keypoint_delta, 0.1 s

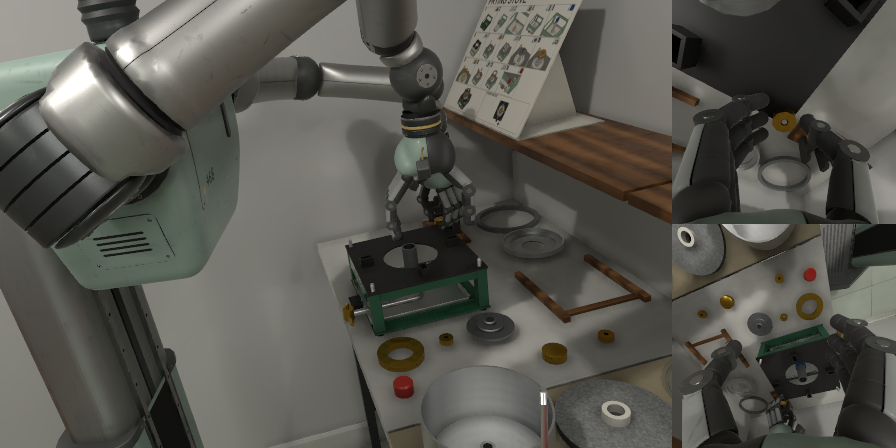R 96 355 802, 0 100 0, -100 0 8, 99, tips 0 -59 145, 23 58 147, 0 58 147, -23 58 147. L 164 525 1194, 0 100 0, -61 0 79, 35, tips 0 27 145, 23 -25 146, 0 -26 146, -23 -25 146. Base. Camera 1448, -7 38 92, 99 17 0

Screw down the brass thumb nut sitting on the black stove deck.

R500500500504500499495500500t500500500i500500500m500500500r500500500 L500500500480501481521500519t500500500i500500500m500500500r500500500 B500500500
